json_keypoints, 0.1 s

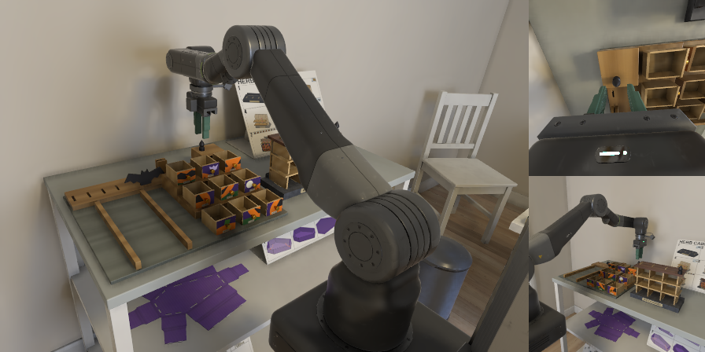R 793 -100 137, 0 0 -100, -100 1 0, 37. Base. Camera -162 448 547, 68 -58 -45, -62 -78 7
{"arm": {"points": [792.3, -99.7, 257.2, 821.0, -100.0, 137.2, 764.1, -99.3, 137.1]}, "base": [0.0, 0.0, 0.000]}

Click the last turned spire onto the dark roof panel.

{"arm": {"points": [792.3, -99.8, 246.4, 820.9, -100.0, 126.5, 764.0, -99.3, 126.4]}, "base": [-0.1, -0.2, 0.000]}
